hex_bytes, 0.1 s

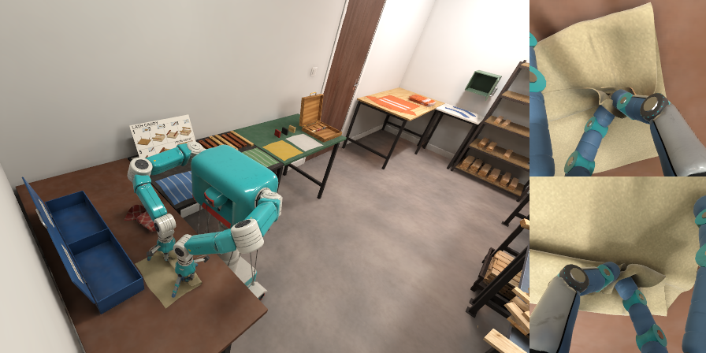R -287 1085 844, -1 100 1, -25 -1 97, 0, tips 0 -7 123, 75 0 122, 0 5 124, -76 0 122. L -177 1085 737, 0 100 0, 93 0 -36, 0, tips 0 2 123, 83 0 119, 0 -10 123, -83 0 119. Base. Camera 1116, 9 56 82, 99 -15 0

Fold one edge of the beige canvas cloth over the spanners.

7FD80084B800800800FFF80080080080080080080080080080080080080380183F800800800FFF800800800800800800800800800800800800800800800
